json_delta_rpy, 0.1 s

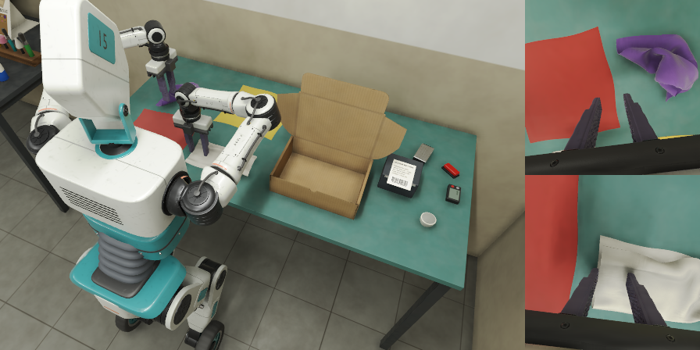R 404 13 14, 0 -2 -100, 7 -100 2, 48. L 541 209 113, 0 0 -100, 100 1 0, 39. Base. Camera -360 -579 1018, 58 25 -77, 40 -91 1

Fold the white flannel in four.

{"right": {"grip": 0.40}}
